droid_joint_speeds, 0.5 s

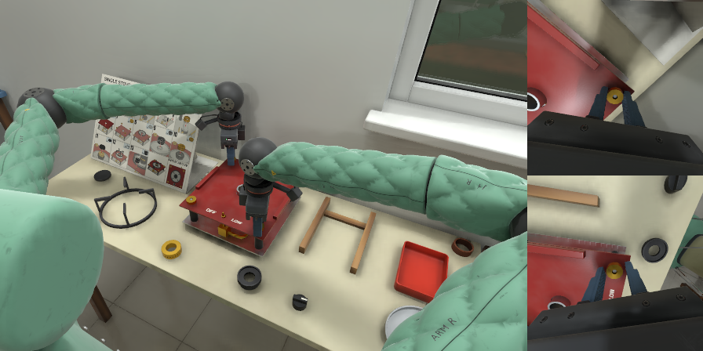R joints 112 20 -104 119 -75 75 151, 562 94 102, 0 0 -100, -83 -56 0, 36. L joints 99 61 -93 111 95 -93 0, 721 346 101, 0 0 -100, 76 65 0, 27. Torso joints 458. Base. Camera 121 -279 731, 60 49 -63, 64 -76 2

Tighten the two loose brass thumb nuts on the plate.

[-0.06, 0.02, 0.05, 0.01, -0.04, 0.04, -0.70, 0.67, -0.03, 0.00, 0.03, 0.00, -0.01, -0.01, -0.59, 0.67, 0.002, 0.000, 0.000, 0.000]
